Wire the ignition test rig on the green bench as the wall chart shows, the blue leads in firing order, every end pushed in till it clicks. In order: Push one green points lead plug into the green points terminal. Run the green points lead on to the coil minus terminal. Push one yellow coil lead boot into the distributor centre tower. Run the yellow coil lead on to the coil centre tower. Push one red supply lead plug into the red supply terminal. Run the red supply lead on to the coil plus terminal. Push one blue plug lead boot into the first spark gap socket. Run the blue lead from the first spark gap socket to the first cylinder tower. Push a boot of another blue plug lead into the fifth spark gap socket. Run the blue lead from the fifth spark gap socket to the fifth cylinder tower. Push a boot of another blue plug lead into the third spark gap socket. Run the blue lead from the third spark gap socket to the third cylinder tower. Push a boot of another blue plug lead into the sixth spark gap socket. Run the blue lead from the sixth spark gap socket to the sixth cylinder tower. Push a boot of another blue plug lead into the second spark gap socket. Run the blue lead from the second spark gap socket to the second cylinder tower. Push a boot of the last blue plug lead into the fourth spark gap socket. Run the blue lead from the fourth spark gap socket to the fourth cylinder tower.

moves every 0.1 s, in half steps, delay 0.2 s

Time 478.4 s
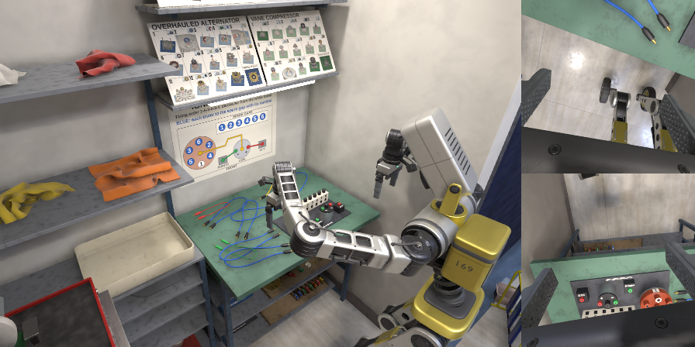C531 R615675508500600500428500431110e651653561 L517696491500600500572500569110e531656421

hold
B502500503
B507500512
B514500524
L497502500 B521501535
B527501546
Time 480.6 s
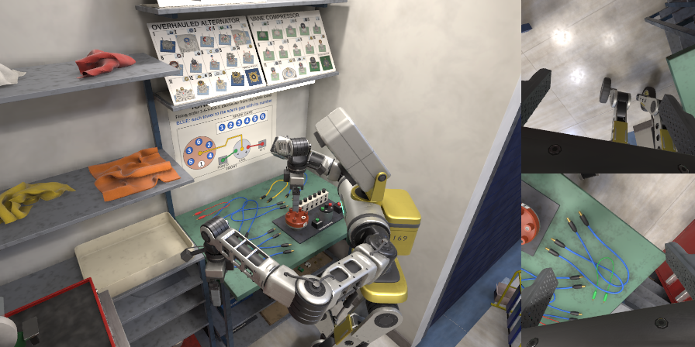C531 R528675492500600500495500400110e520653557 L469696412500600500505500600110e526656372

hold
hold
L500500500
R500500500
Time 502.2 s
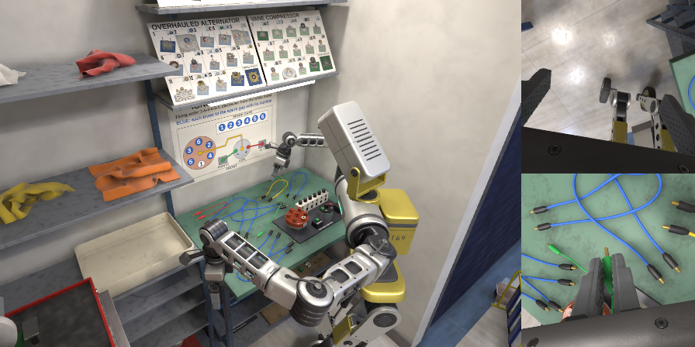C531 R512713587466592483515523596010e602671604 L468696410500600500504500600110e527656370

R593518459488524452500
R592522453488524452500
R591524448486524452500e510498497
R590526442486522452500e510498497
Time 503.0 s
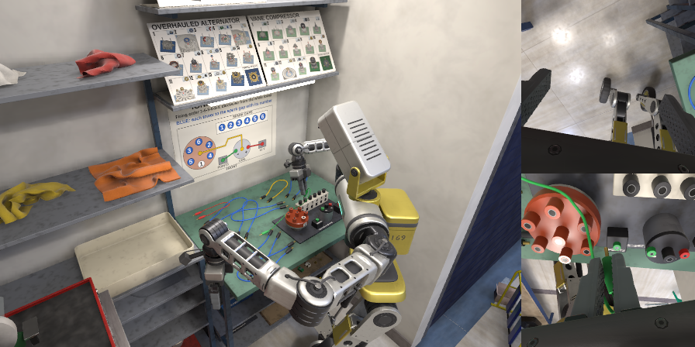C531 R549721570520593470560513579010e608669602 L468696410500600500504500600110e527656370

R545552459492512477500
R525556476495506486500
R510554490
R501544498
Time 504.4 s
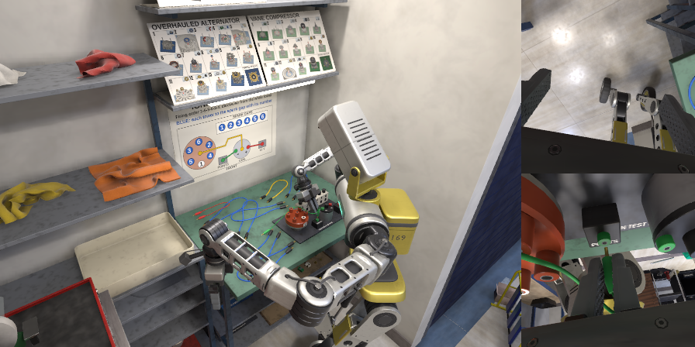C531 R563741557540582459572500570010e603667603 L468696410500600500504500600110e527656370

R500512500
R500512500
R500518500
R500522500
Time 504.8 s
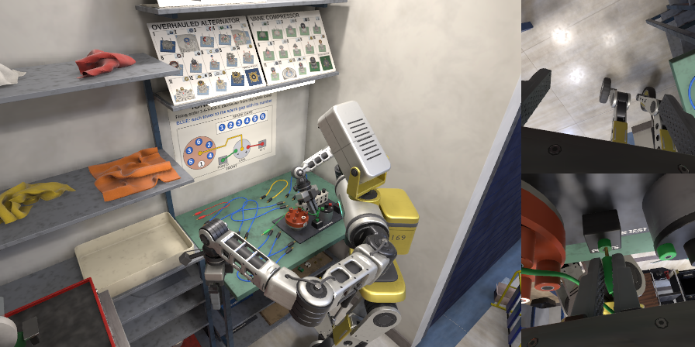C531 R563743558540581458572500570010e602667604 L468696410500600500504500600110e527656370

R499500502500500500500
R500500500503502502500
hold
R501502498500500500500
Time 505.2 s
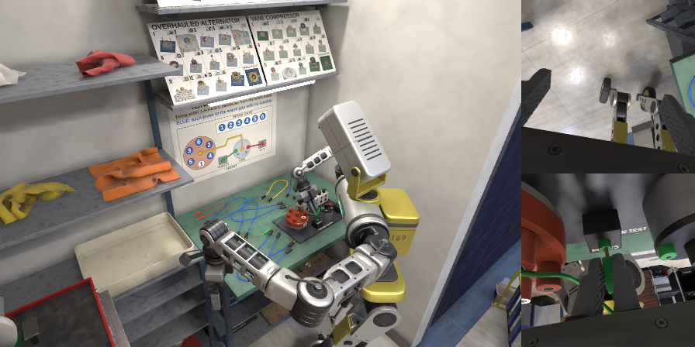C531 R563743558542580458572500570010e601668604 L469697410500600500504500600110e527656370

hold
hold
hold
R501500498500502503500
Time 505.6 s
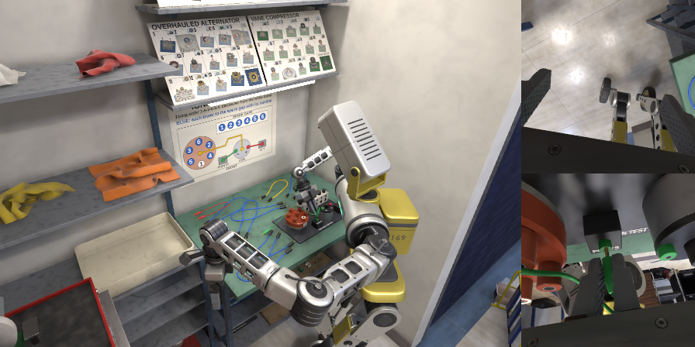C531 R563743558541581458572500570010e602667604 L468696410500600500504500600110e527656370

R501498498
R502498497
R504498495
R502504497
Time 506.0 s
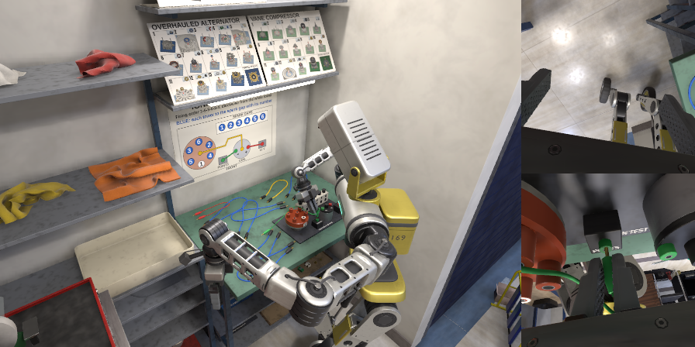C531 R563743558539582458572501569010e603667603 L468696410500600500504500600110e527656370

R501508498
R500512500
R500512503502500501500
hold
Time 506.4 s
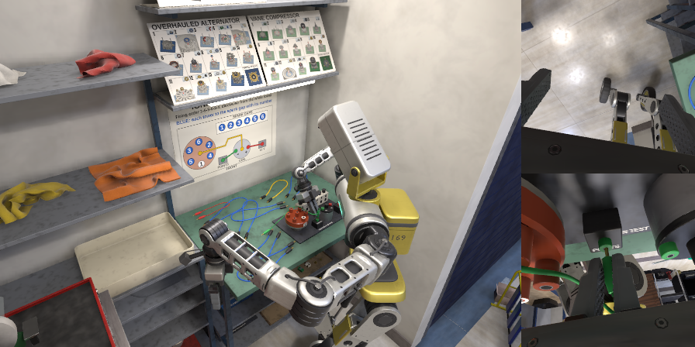C531 R563743557539582458572501569010e603667603 L468696410500600500504500600110e527656370

hold
hold
R500502503
R500504500
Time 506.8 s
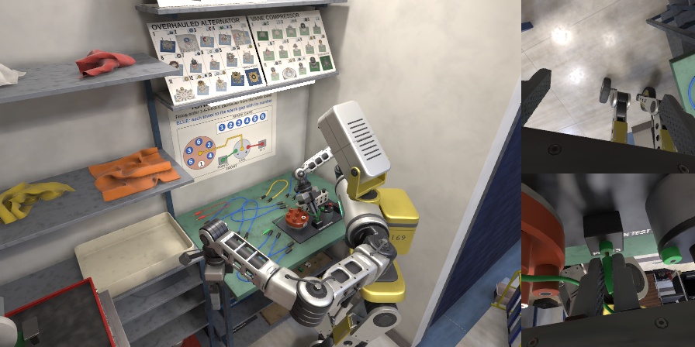C531 R564744557539582458572501569010e602667603 L468696410500600500504500600110e527656370

R501508498
R501512498
R501514498502500501500
R501518498
R501520498
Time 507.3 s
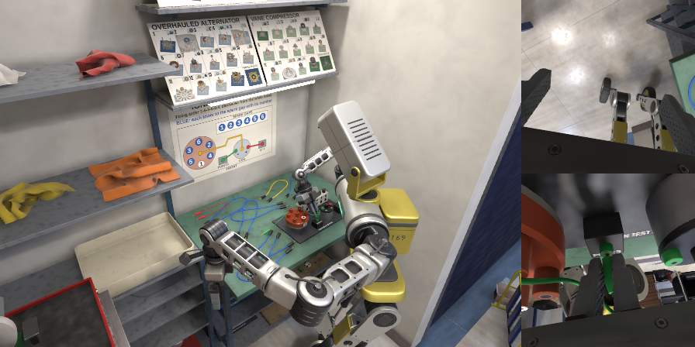C531 R563745557539582459572500569010e602667604 L468696410500600500504500600110e527656370

R501520498502500501500
R501520498
R500500500500500500500
hold
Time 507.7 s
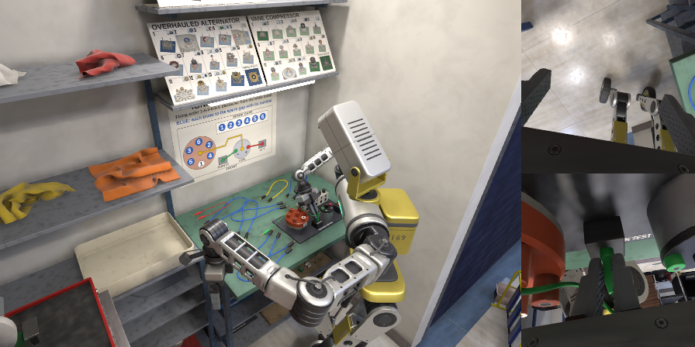C531 R563746557540582459572500569010e601667604 L469696410500600500504500600110e527656370

hold
hold
hold
hold
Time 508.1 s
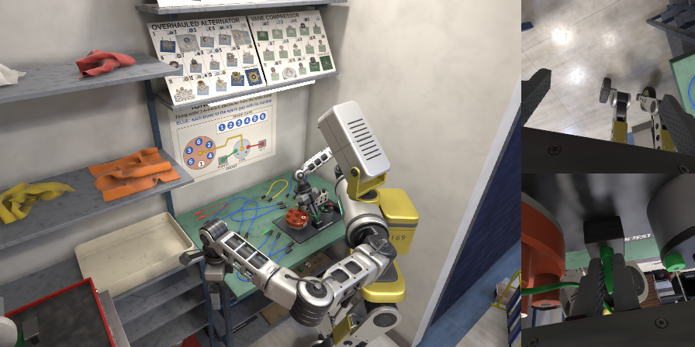C531 R563746557540582459572500569010e601667604 L468696410500600500504500600110e527656370

R501500498500502503500
R501500498500502503512
R501500498500500500500
hold
hold
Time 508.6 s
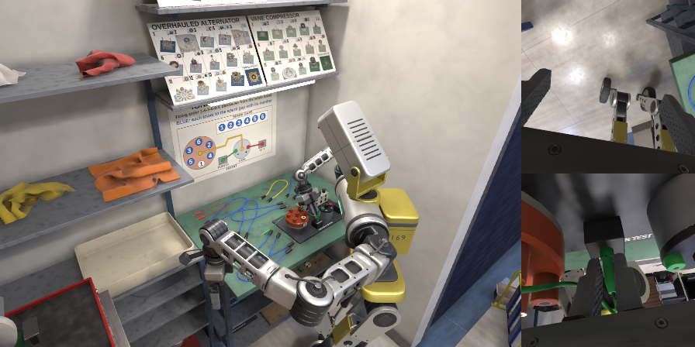C531 R564746557538583459573500569013e602667604 L468696410500600500504500600110e527656370

hold
hold
R492482507
R487464515
R484456518
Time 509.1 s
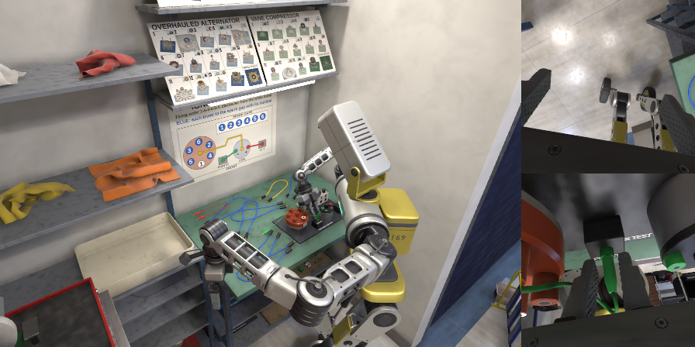C531 R564746557539582459573500569022e601667604 L468696410500600500504500600110e527656370

R483456517
R483458517
R484454518
R488432513
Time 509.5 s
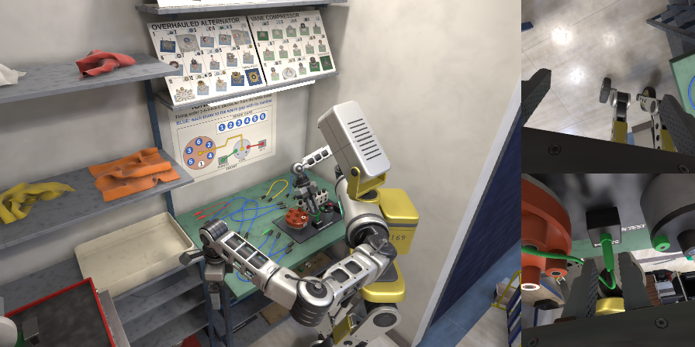C531 R560738560539583459573500569022e604666603 L468696410500600500504500600110e527656370

R491410508
R494400505e507508498
R494400505e500514500
R492398507
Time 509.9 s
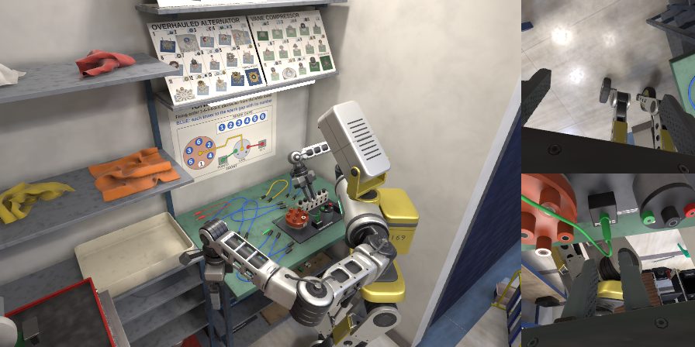C531 R558726563538583459573500569022e606666602 L468696410500600500504500600110e527656370

R495402506
R496416505e482494504
R495434504e487468500
R495442504e492446497
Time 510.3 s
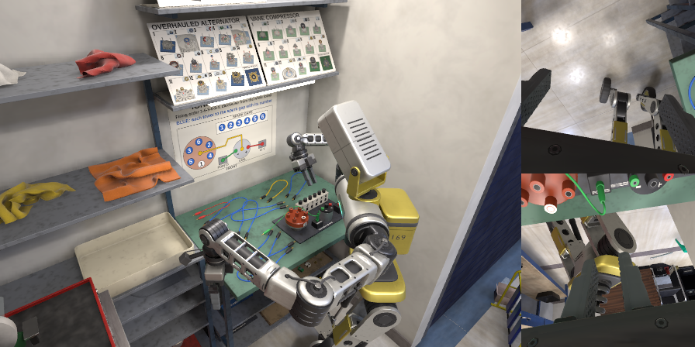C531 R556701565538583459573500569022e605668603 L468696410500600500504500600110e527656370

R496440502e500436493
R496436505e502426487
R495434504e503418480
R496448502e503434480
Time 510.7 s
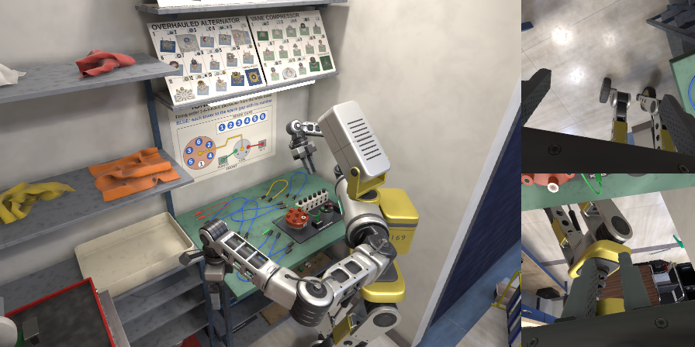C531 R556689565539583459573500569022e603658602 L468696410500600500504500600110e527656370

R497474500e501468488
Re500492497
hold
hold
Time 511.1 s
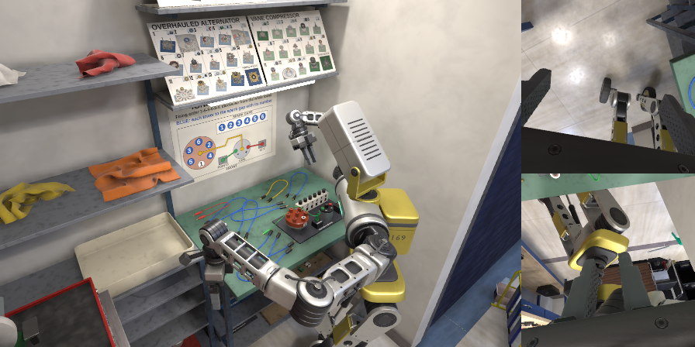C531 R555677566539583459572500569022e604645599 L468697410500600500504500600110e527656370

R488508506499494504500e493496500
R472516514498488509507e482490501
R451532523498478516500e468488503
R433546530498468523500e456488505
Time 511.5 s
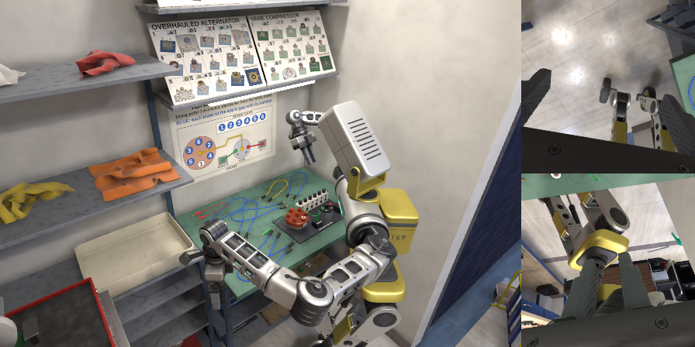C531 R555677566539583459572501569022e603645599 L468696410500600500504500600110e527656370

R426556530497462530500e455490504
R425560524498458533500e459494505
R432562514499456534500e463516510
R437562508498456536500e468540516
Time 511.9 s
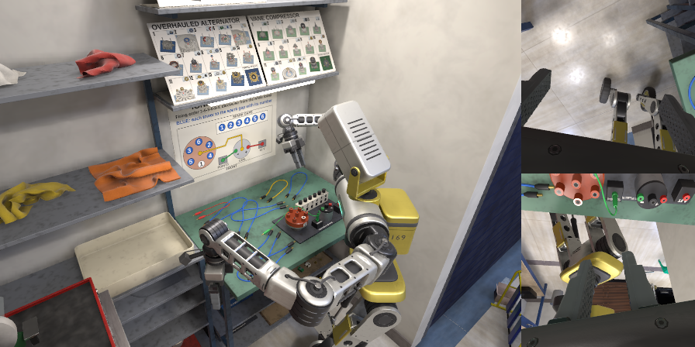C531 R543685572535587464557511581029e594643600 L468696410500600500504500600110e527656370

R443560500498456536500
R449558492500456537500
R452558484500454537500
R455556480498454536500
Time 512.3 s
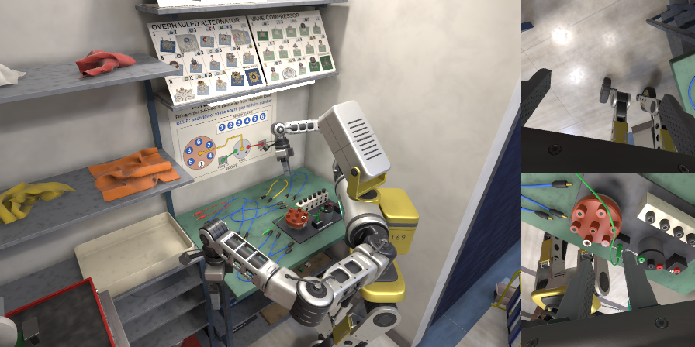C531 R528699574520594473519523595029e587649603 L468696410500600500504500600110e527656370

R460556473499456534500
R465554467500456537500
R470554460500456537500
R472554457500456537500
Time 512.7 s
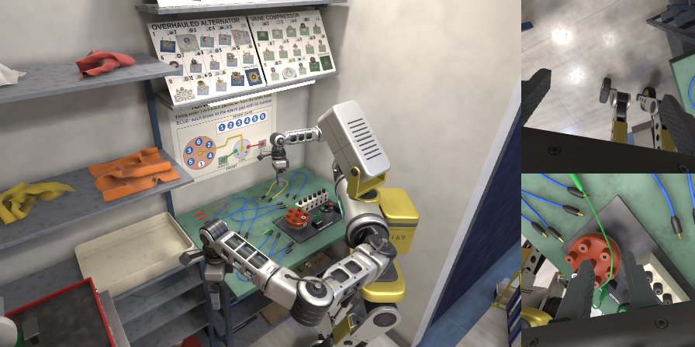C531 R518712570503597477480524595029e585659605 L468696410500600500504500600110e527656370

R473556453499456534500
R475556449499458534500
R479558447500464530500
R483556453499472524500
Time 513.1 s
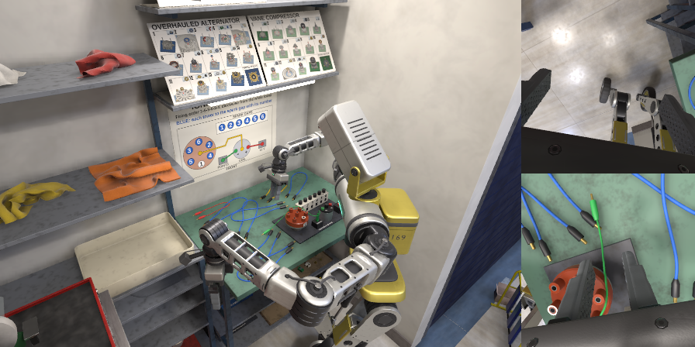C531 R512722562487596475448515584029e585663605 L468696410500600500504500600110e527656370

R485554464498480516500
R488546476500490510500
R494528488
R498508496500500500500
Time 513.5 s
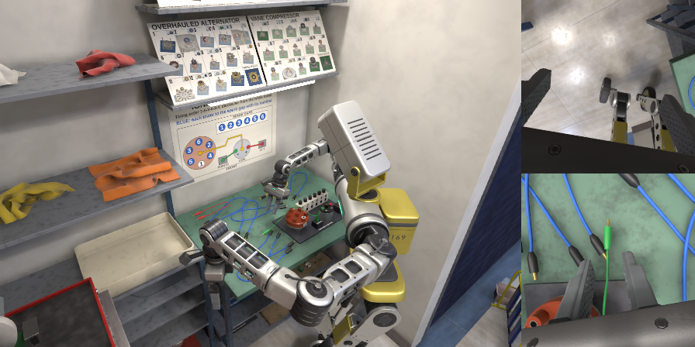C531 R508736551474592470426501568029e582673606 L468696410500600500504500600110e527656370

hold
hold
hold
hold
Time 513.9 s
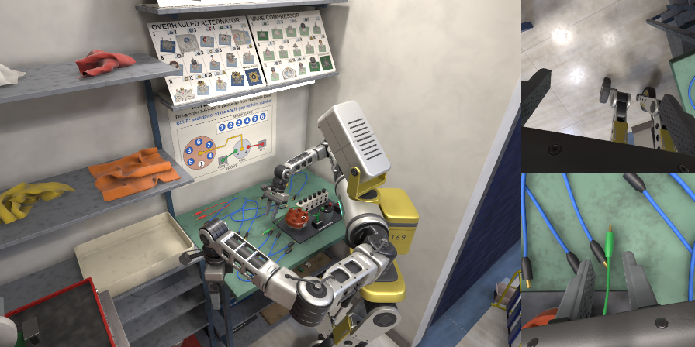C531 R507739549473592470425500566029e581677605 L468696410500600500504500600110e527656370

R504512501505510494484
R510524500511520488500
R513528500512524487500
R513528500512524487500
R513528500513524485500
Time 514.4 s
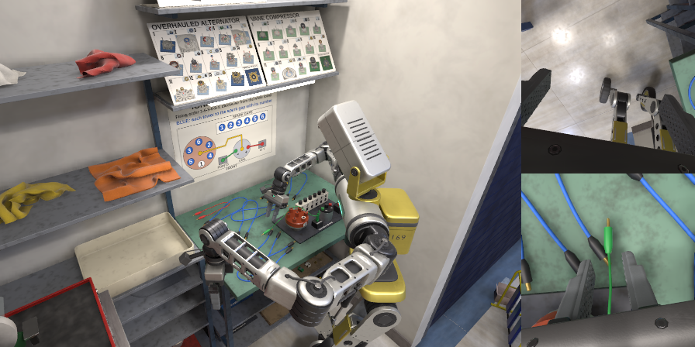C531 R508742549475594475430501572029e580681605 L468696410500600500504500600110e527656370

R513528500512522487500
R508536499507514490500
R500542497
R497538498
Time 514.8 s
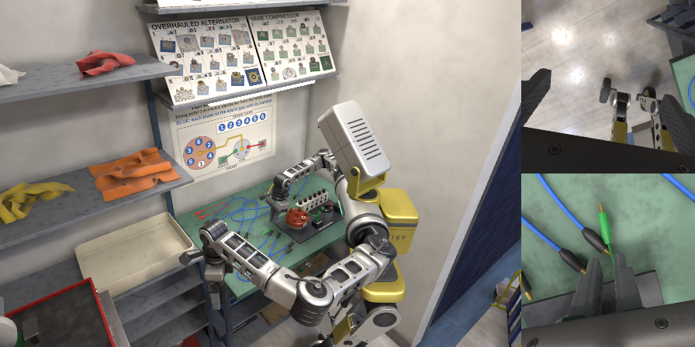C531 R511749549482598488445500584013e576691602 L468696410500600500504500600110e527656370

R497528498
R498518499
R498510499
R500504500
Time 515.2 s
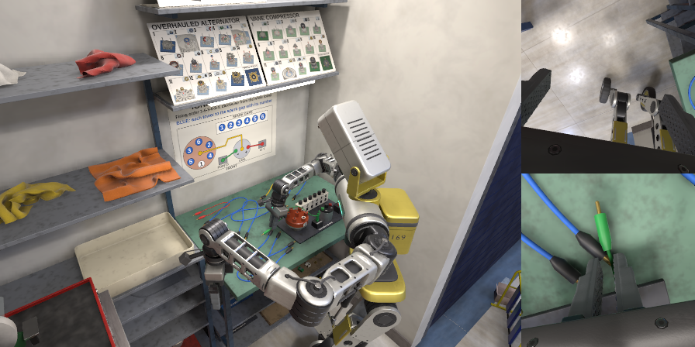C531 R510756549484598489446501584013e575696600 L468696410500600500504500600110e527656370

R500502500
hold
R500500500500500500487
hold
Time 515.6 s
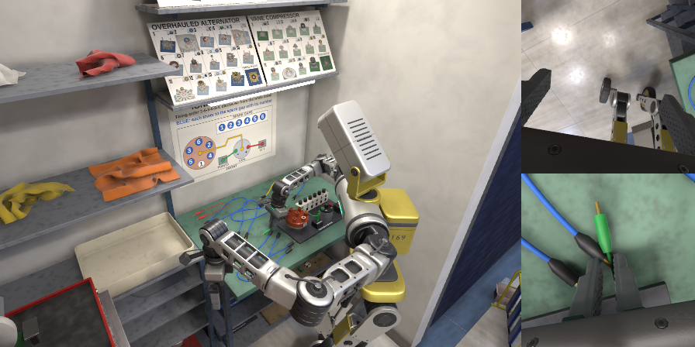C531 R510757549483598489446500584013e575697600 L468696410500600500504500600110e527656370

hold
hold
hold
hold
